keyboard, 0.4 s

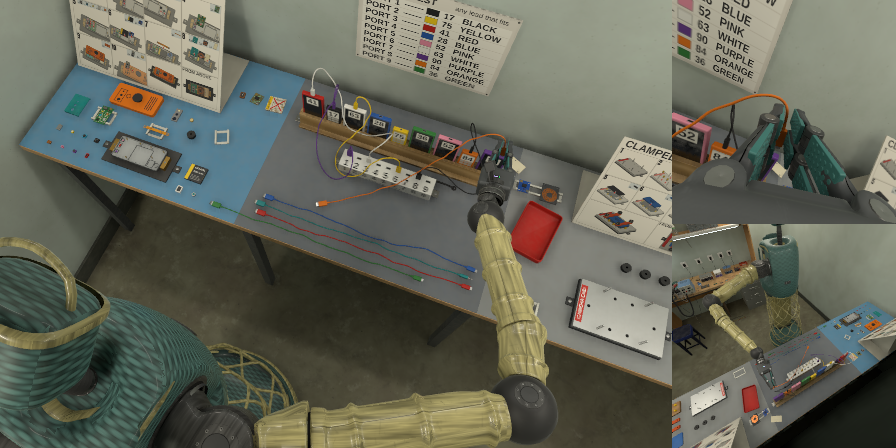R 450 1184 693, 35 18 92, 93 -16 -33, 12. Base. Camera 2242, 0 93 38, 100 0 0

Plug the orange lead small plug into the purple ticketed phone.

> d6 f23 w28 i10 e1 j5 x12
